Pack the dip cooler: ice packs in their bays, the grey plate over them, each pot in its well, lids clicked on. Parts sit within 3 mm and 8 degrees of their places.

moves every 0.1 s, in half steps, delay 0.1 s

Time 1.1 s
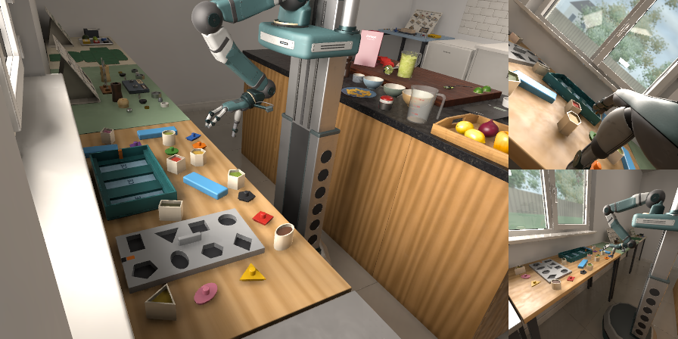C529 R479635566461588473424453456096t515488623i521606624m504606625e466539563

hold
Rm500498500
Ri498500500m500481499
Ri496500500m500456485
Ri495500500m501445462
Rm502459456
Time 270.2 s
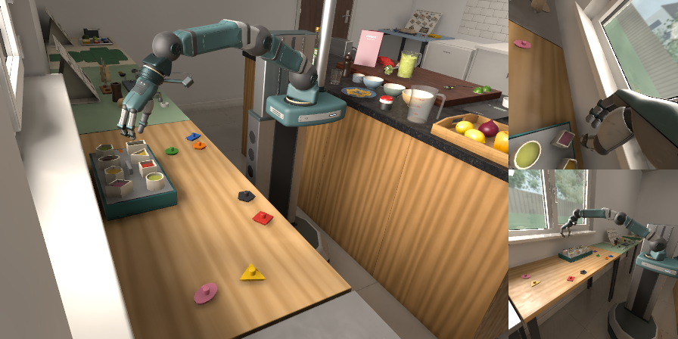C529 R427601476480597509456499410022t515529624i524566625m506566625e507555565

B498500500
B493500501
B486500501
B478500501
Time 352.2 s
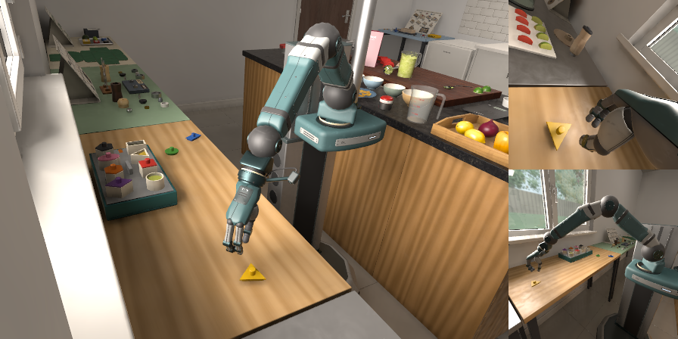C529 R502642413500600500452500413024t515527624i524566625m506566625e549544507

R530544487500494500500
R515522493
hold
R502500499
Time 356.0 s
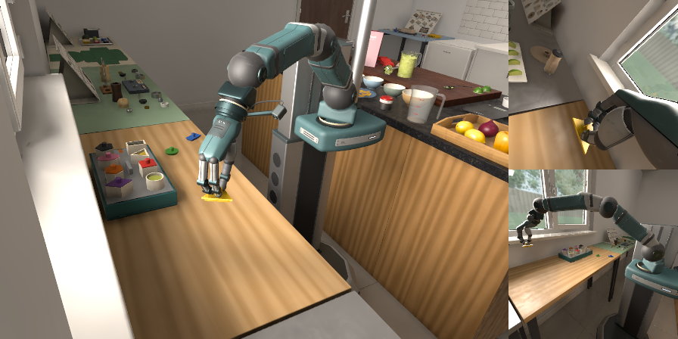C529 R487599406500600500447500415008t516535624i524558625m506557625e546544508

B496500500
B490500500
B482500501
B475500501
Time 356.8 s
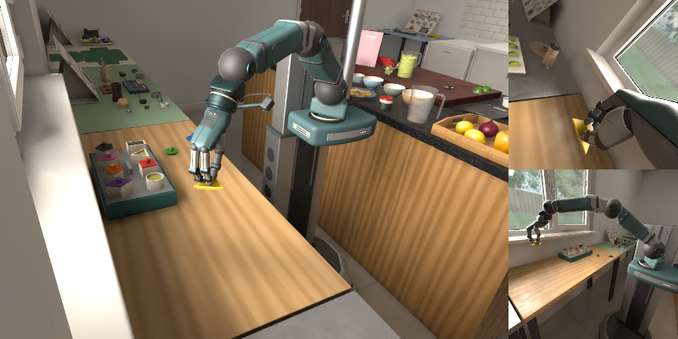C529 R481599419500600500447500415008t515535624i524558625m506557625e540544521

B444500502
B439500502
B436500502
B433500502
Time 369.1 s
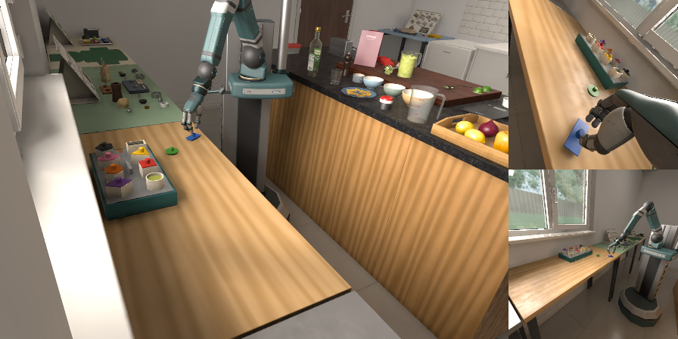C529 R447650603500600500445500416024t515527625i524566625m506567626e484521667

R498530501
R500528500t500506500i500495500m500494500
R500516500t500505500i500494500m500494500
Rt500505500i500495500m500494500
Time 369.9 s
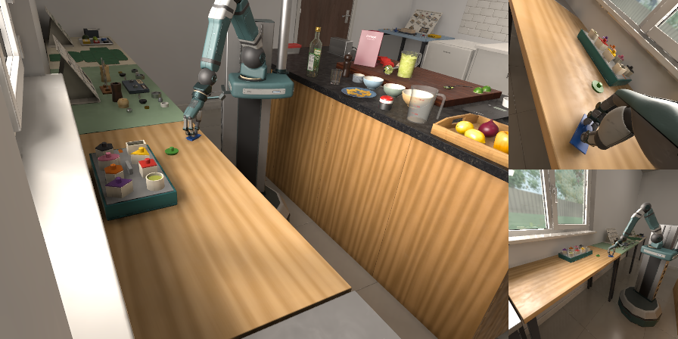C529 R447656603500600500445500417009t515533625i524558626m506557626e481524662

Rt501511497i499495499m500496498
R500498500i499494498m500495498
R495482504t501509498
R488462507500504500500
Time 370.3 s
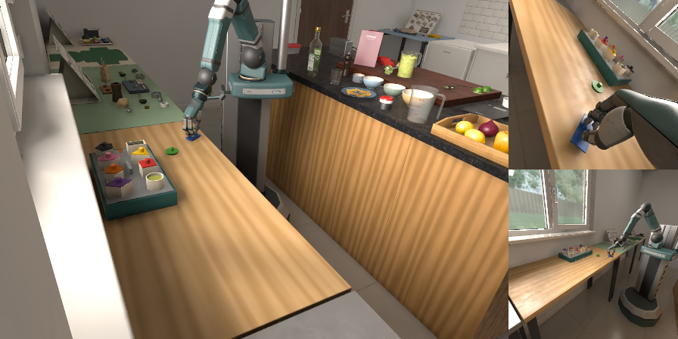C529 R447656604500600500445500417008t515535625i524558626m507557626e481524662

R474440515500508500500
R458426524500512500500
R447420533500514500500
R441422535502516499500
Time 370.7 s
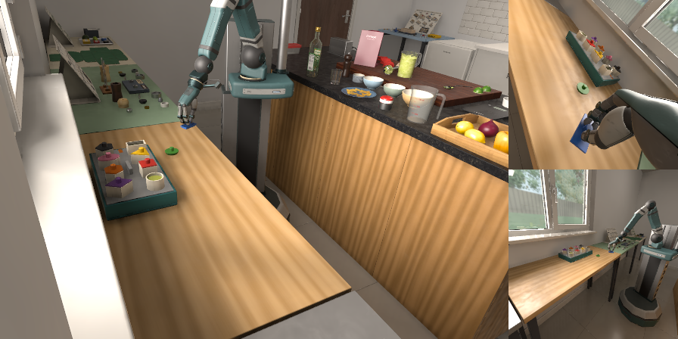C529 R441642607500600500439500420008t515535625i524558626m507557626e485519672

R437422536502518499500
R435424537500518500500
R436424538501516502500
R436424538501516502500
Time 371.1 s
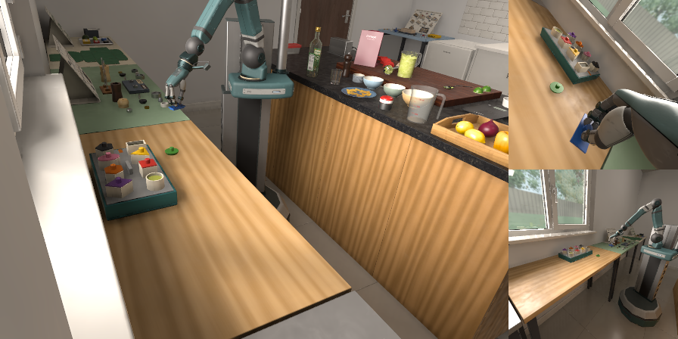C529 R428626615500600499430500429008t515535625i524558626m507557626e490514684

R433422538500516500500
R435424540500516500500
R436426538500516500500
R441430535500514500500
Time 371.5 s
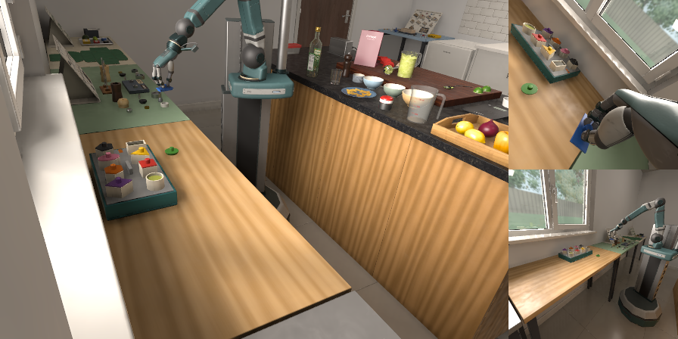C529 R415609623500600500422500438008t515535625i524558626m507557626e494512691

R453446528501510502500
R467464520501506502500
R481482512
R492494506500502500500
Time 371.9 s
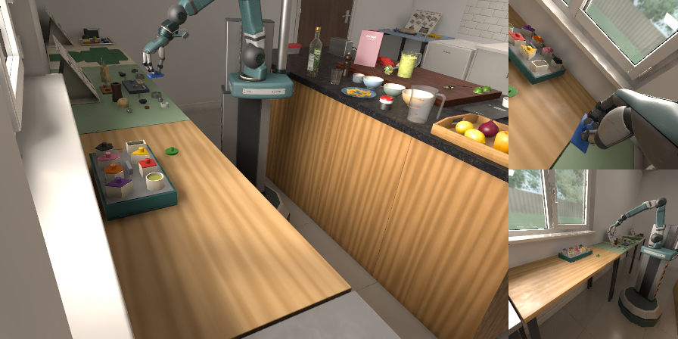C529 R407599627500600500418500443008t515535625i524558626m507557626e495511693

hold
hold
B500500501
B500500510
B501500526
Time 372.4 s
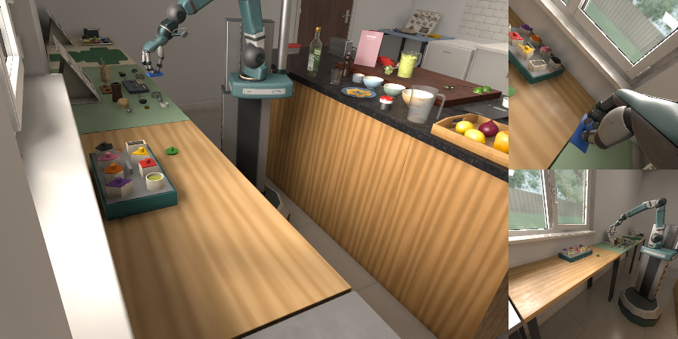C529 R406599628500600500417500444008t515535625i524558626m507557626e495511693

R502500499 B501500544
R503500498 B501500557
B501500564
B502500564
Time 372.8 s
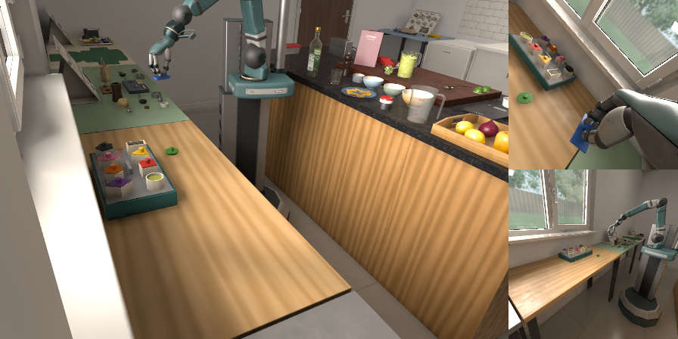C529 R417599617500600500424500435008t515535625i524558626m507557626e498511692

B502500558
B501500546
B500500528
R498498501 B501500510
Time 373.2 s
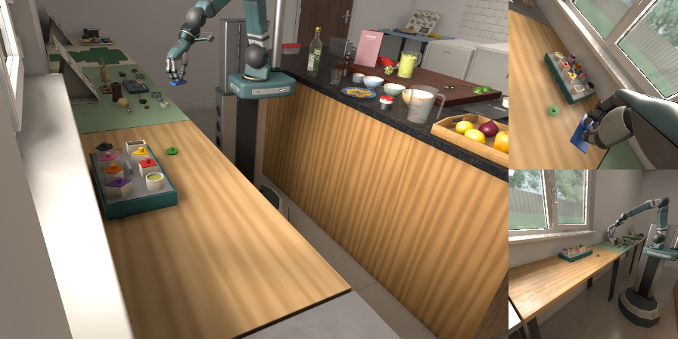C529 R436599602500600500437500423008t515535625i524558626m507557626e502511690

B507500501
B517500500
B528500501
B538500503
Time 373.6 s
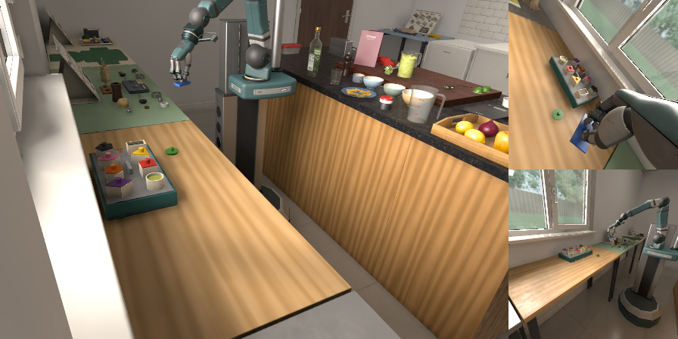C529 R439598599500600499438500421008t515535625i524558626m507557626e504511688

B547500504
B555500505
B560500505
B565500505
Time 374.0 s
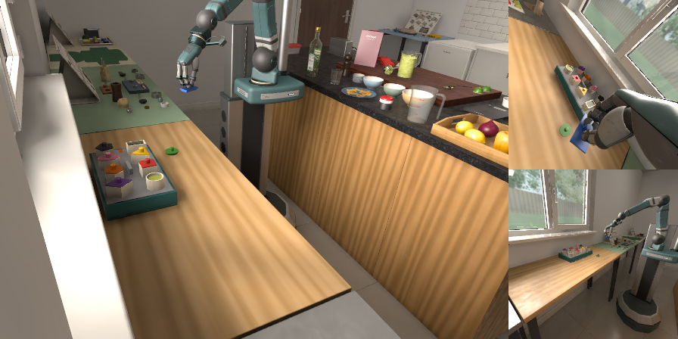C529 R449598581500600500439500421008t515535625i524558626m507557626e513511670

R498500501 B568500506
B568501506
B567501506
B564500503
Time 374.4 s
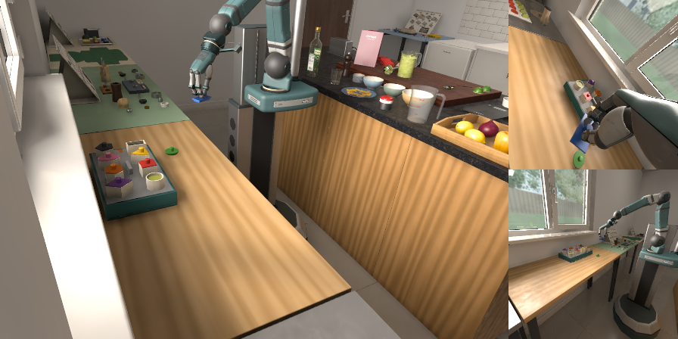C529 R464599554500600500440500420008t515535625i524558626m507557626e527511645

B560500503
R500500500 B554500504
B545500504
B536500503
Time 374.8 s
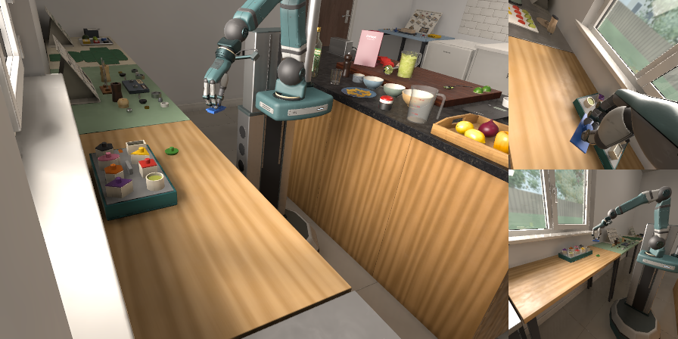C529 R478599530500600500441500419008t515535625i524558626m507557626e539511622

B527500502
B516500501
hold
hold
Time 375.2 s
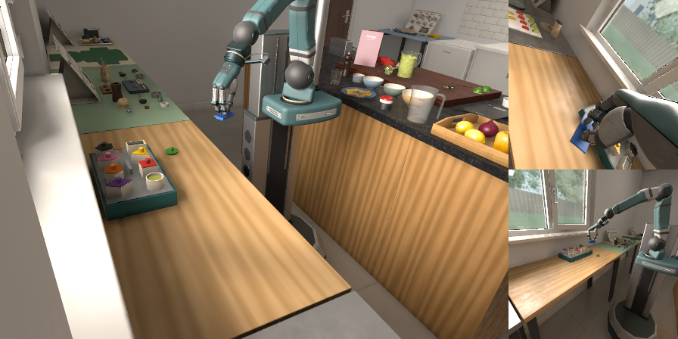C529 R484599519500600500442500419008t515535625i524558626m507557626e545511611

hold
hold
hold
hold
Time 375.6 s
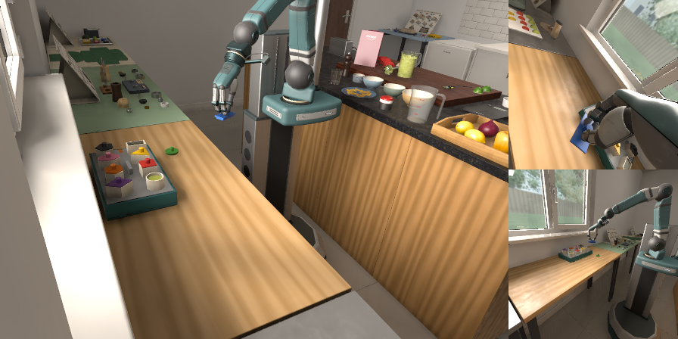C529 R484599519500600500442500419008t515535625i524558626m507557626e545511611

hold
hold
R481508505500504500500
R458516512500510500500
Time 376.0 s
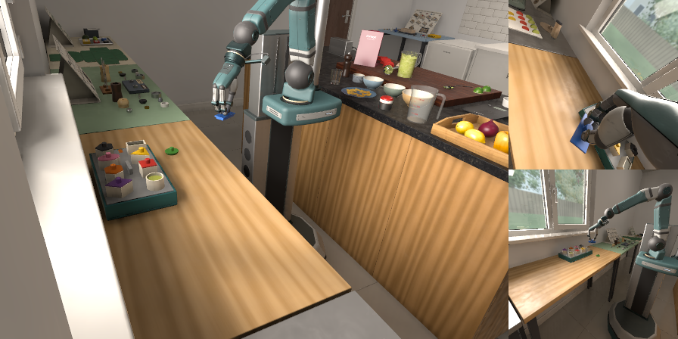C529 R484599519500600500442500419008t515535625i524558626m507557626e545511611

R433526518500514500500
R414534525500518500500
R402538530500522500500
R397538530498522501500
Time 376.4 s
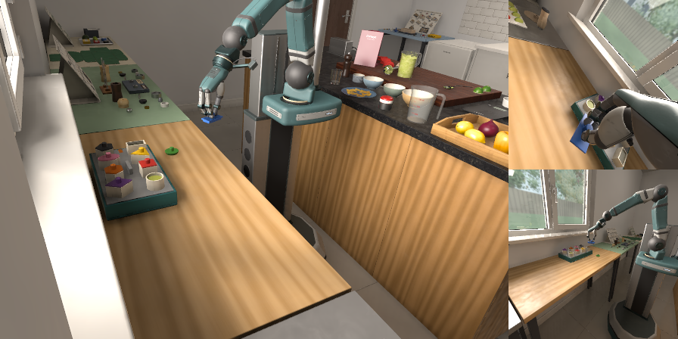C529 R471604523500600500434500425008t515535625i524558626m507557626e540513607

R397538530498520501500
R396538532498520501500
R396538532498518501500
R396538532500518500500
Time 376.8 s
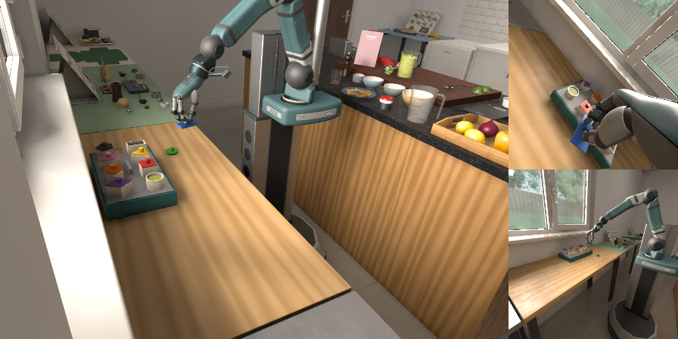C529 R450612529501600499423500436008t515535625i524558626m507557626e528517601

R396538532498516501500
R397540533500516503500
R399540532498516501500
R400540531498514501500
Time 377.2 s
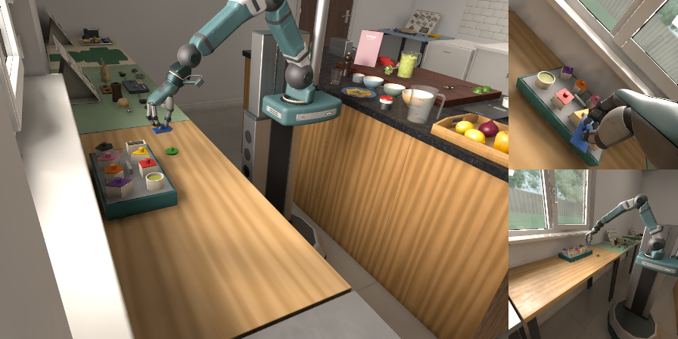C529 R429620535501600499416500446008t515535625i524558626m507557626e515524597

R411538528500512503500
R425538524498510501500
R448536517498508501500
R468532511
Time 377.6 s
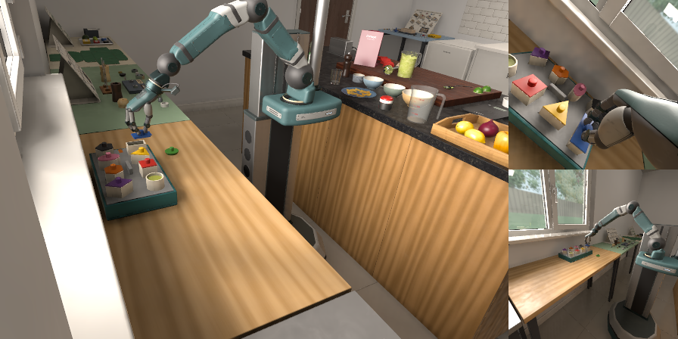C529 R410629541501600498411500454008t515535625i524558626m507557626e502534595

R485518507
hold
R498500501
Rt501510497i499496499m499496499
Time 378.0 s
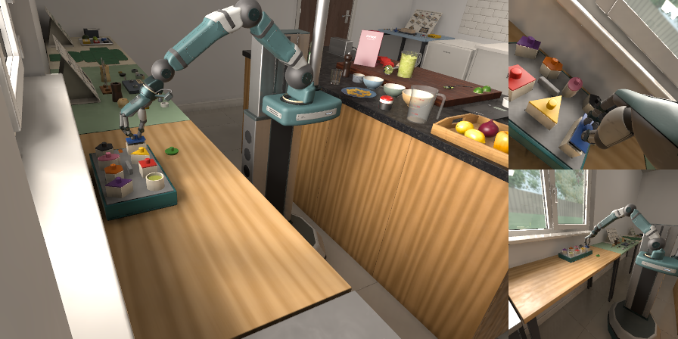C529 R406633542500600498410499456008t515535625i524558626m507557626e498537595

R500500500500500500500
hold
hold
R501508502
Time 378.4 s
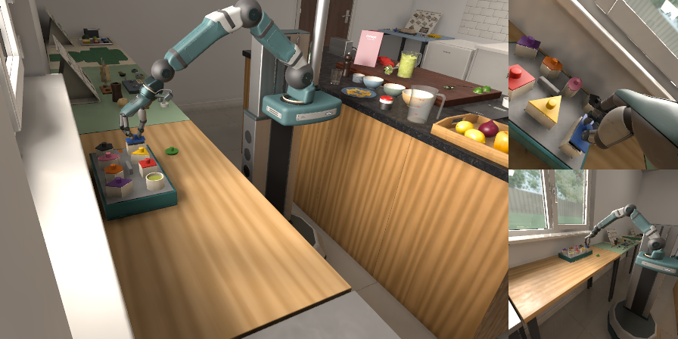C529 R406633542500600498410499456008t515535625i524559626m506557626e498537595

R500514503
R500518503
R500518500
R500518500
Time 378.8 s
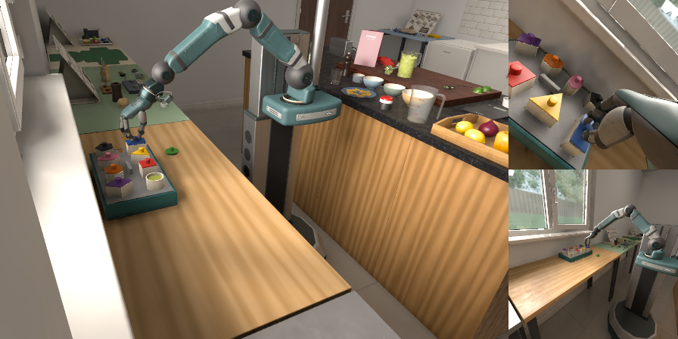C529 R406636543500600498410499456007t515535625i524559626m506557626e498538594

R500522500
R500522500
Ri499495498m500496498
hold
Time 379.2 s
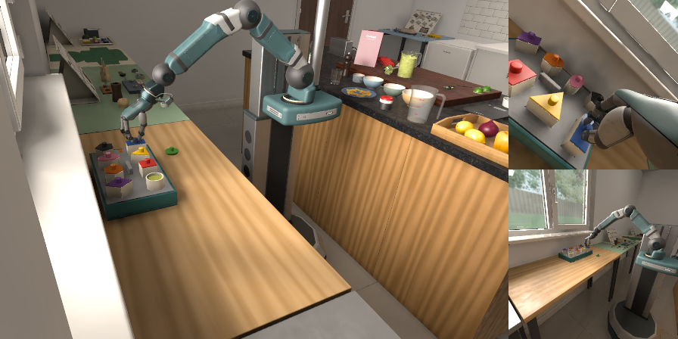C529 R406636542499600498410498456007t515535625i524558626m506557626e497539594

hold
R500512500
R500502500
R500492500
R500484500
R500484500
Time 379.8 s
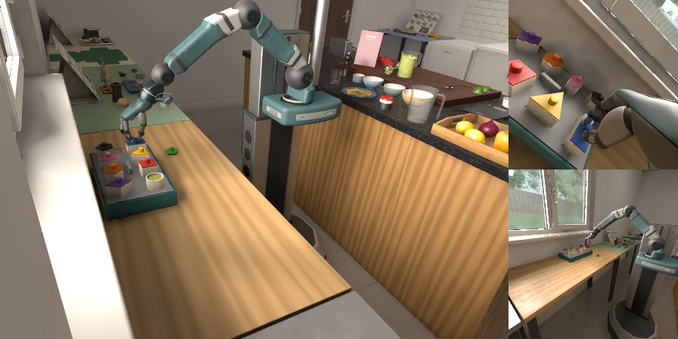C529 R406636542500600498410499456007t515535625i524559626m506557626e497538594

hold
hold
hold
R501508502
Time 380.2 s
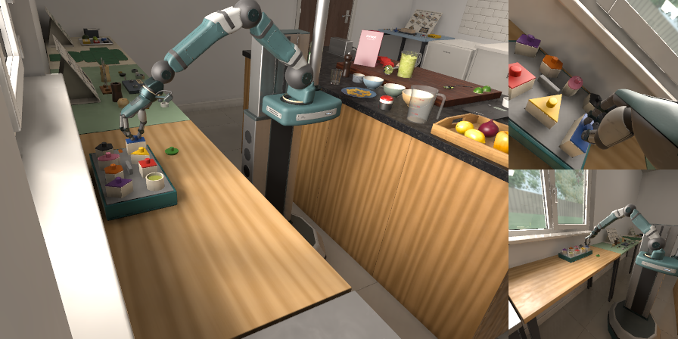C529 R406634542500600498410499456007t515535625i524559626m506557626e498537595

R501516502t500507498i499496499m500496499
R500512500t500502500i500499500m500499500
Rt500499500i500501500m500501500
Rt500497500i500503500m500504500
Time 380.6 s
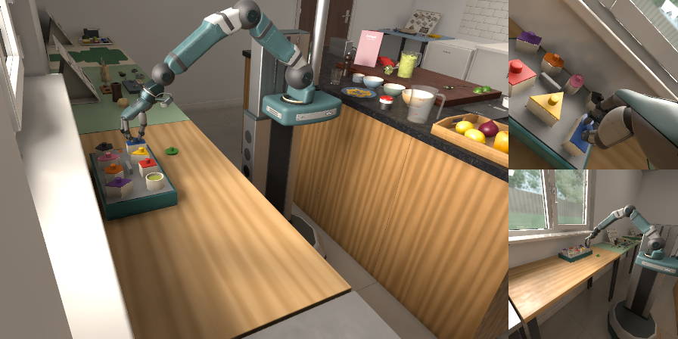C529 R406636543500600498410499456008t515535625i524559626m506557626e497538594

R500502500t500495500i500505500m500505500
Rt500494499i500506499m500507499
Rt500494499i500503499
Ri500501500m500503500
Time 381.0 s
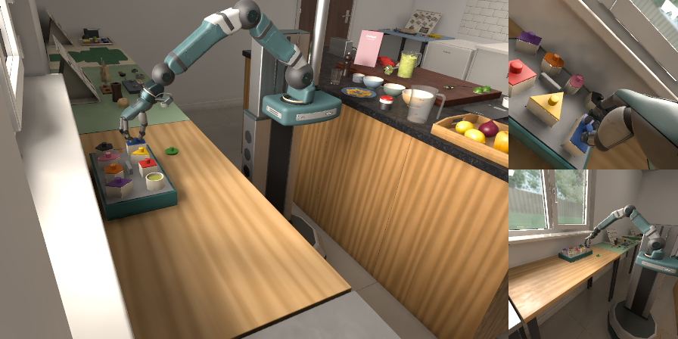C529 R406636543500600498410499456017t515531624i524564626m506562626e497538594

Rt500497500
Rt500500501m500499500
R500498500t500501500i499499499
R500482500t501506499i499497499m500497499
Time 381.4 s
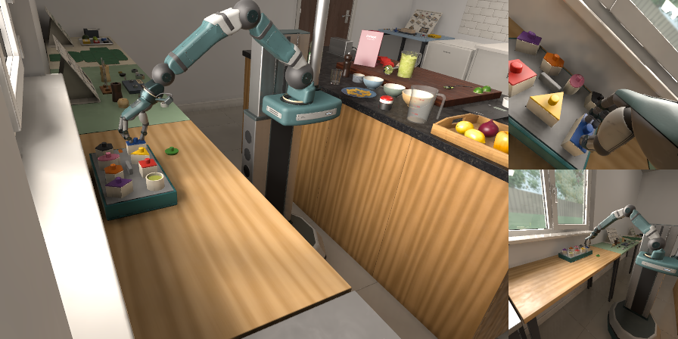C529 R406636543500600498410499456023t515527624i524565626m506565625e497538594

R501464502t500502500i499500500m501500500
R509444508i500501500
R520438520500502500500t500497501i501503501m500503501
R537466539
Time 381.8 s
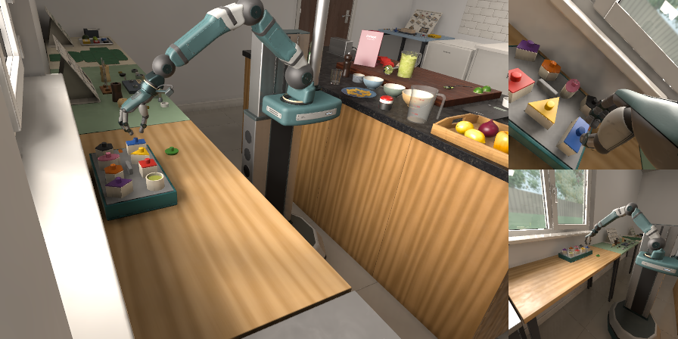C529 R407628544499600498410499456020t515529624i523564625m507564625e500535596

R556506558502504499500t500498500i500502500m500502500
R564532564
R561540564502504499500
R560548562502504499500
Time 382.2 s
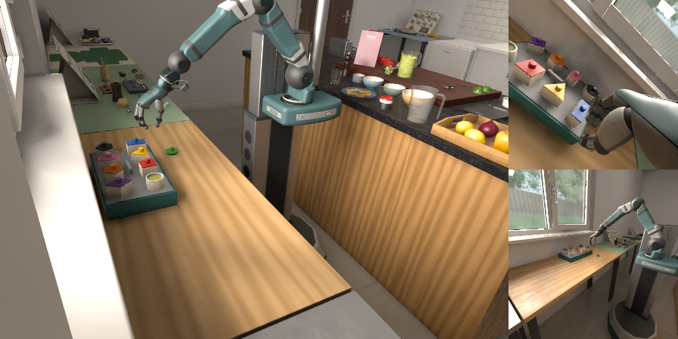C529 R419629555499600499409499458024t515527624i524566625m507566625e508526602

R556554558502504499500
R544564547
R528572534502502499500
R513562518
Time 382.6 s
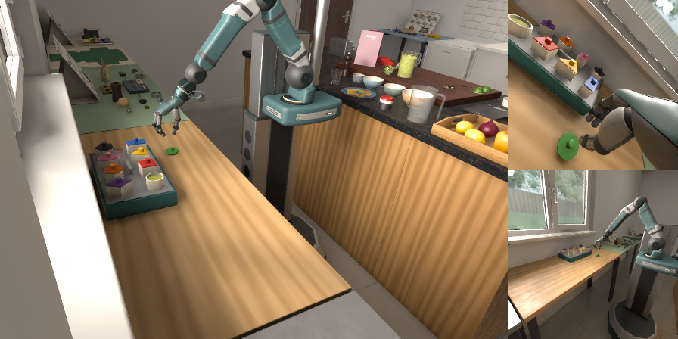C529 R430642566499600500408499461024t515527624i524566625m507566625e511524605

R504544505
R501522502
R500508500
hold
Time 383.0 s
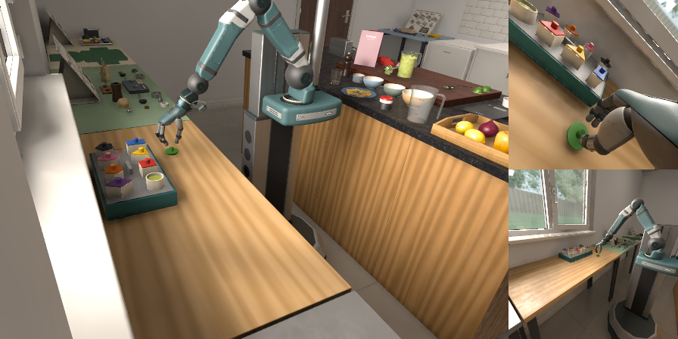C529 R431650568500600500408500461024t515527624i524566625m507566625e506527603

hold
hold
R500512500
R500524500t500505500i500496500m500495500
R500530500
